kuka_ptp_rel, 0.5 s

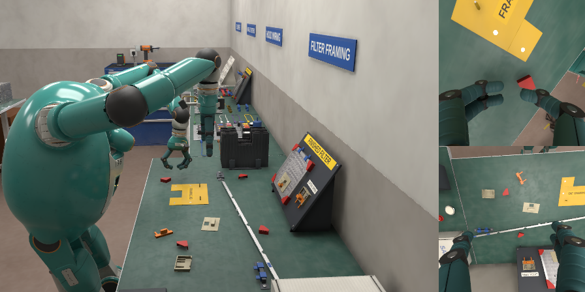R joints 104 72 -66 100 -72 103 145, 449 -236 322, 0 0 -100, 0 100 0, 126, tips 0 -75 146, 12 74 147, -12 74 147. L joints 91 83 -102 126 -88 61 -95, 324 275 51, -13 -6 -99, -89 -44 15, 24, tips 0 21 129, 12 -20 130, -12 -20 130. Torso joints 472. Base. Camera 410 -1377 676, 6 95 -30, 100 -6 0

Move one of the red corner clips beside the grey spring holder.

R: PTP_REL {A1 -0.11, A2 -0.07, A3 -0.08, A4 -0.08, A5 -0.05, A6 -0.07, A7 -0.07}
L: PTP_REL {A1 1.88, A2 -4.09, A3 -1.31, A4 2.75, A5 -4.49, A6 4.66, A7 -37.62}
L: GRIP(24.4)
